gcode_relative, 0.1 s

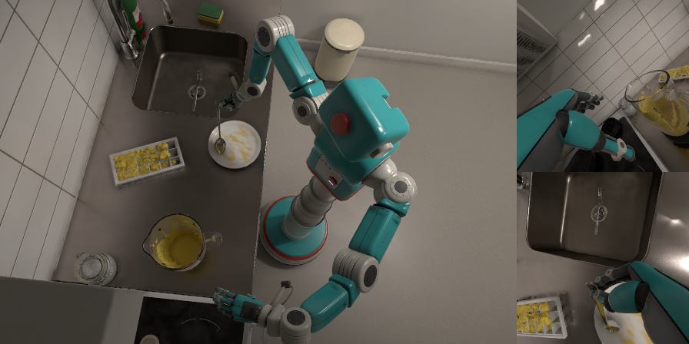R 149 -431 110, 92 -23 -32, -38 -34 -86, 0, tips 8 28 81, 15 33 82, 5 35 83, -6 27 38, -14 26 35. L 485 88 333, 10 -51 -86, -60 65 -46, 63, tips 10 8 81, 14 -69 82, 3 -70 83, -8 -70 80, -19 -69 68. Camera 484 107 1153, -26 -24 -94, -77 63 5

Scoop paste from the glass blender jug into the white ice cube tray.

T1 G91 G1 X0.4 Y-0.2 Z0.4
